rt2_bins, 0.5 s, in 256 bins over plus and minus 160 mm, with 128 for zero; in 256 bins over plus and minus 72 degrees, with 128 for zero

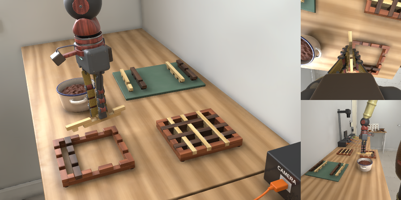R 452 -211 77, 2 1 -100, -2 -100 -1, 10. Base. Camera 146 -952 524, 46 75 -47, 84 -55 -5

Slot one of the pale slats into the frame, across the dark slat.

0 101 107 117 128 128 111 242 128 128 128
